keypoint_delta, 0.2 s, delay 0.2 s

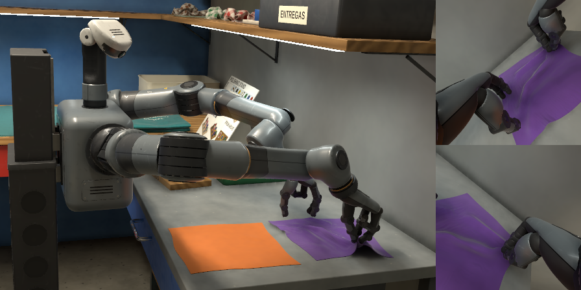R 354 512 1222, 0 100 1, 96 0 29, 0, tips 14 40 122, 23 46 123, 6 54 122, -14 43 56. L 236 509 1371, 1 100 1, -96 1 -27, 58, tips 16 -10 123, 27 -84 125, 6 -84 125, -13 -40 67. Base. Camera 549, 1 24 97, 100 -5 0

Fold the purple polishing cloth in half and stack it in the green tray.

R500500500496500499504500501t506526488i499485493m500493496r500499500 L525500506498501500507499501t500500500i500500500m500500500r500500500 B500500500
